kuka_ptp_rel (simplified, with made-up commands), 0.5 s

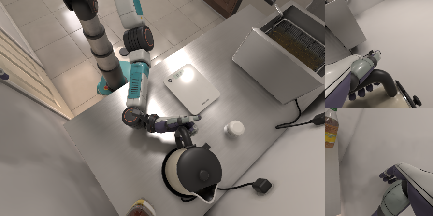R joints 70 -3 -37 85 18 -111 41, 599 45 302, 0 0 -100, 100 0 0, 93, tips 15 -10 122, 21 103 119, 4 105 123, -13 105 119, -28 101 98. L joints 37 23 -13 54 102 75 13, 628 547 176, 75 61 26, 64 -77 -3, 0, tips 56 -99 78, 22 -43 90, 5 -40 87, -11 -36 81, -27 -37 73. Torso joints 490. Camera 721 447 666, -36 0 -93, -10 99 4

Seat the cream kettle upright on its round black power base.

R: PTP_REL {A1 0.07, A2 -0.07, A3 -0.02, A4 -0.27, A5 -0.01, A6 0.13, A7 -0.04}
L: PTP_REL {A1 0.19, A2 -0.02, A3 -0.08, A4 -0.36, A5 0.00, A6 -0.06, A7 0.15}
L: SET_thumb({thumb_x 4.4, thumb_y 2.2, thumb_z 1.0})
L: SET_index({index_x 1.8, index_y -28.4, index_z 8.8})
L: SET_middle({middle_x 0.0, middle_y -34.8, middle_z 13.6})
L: SET_ring({ring_x -2.8, ring_y -32.6, ring_z 13.8})
L: SET_little({little_x -3.2, little_y -26.1, little_z 11.4})
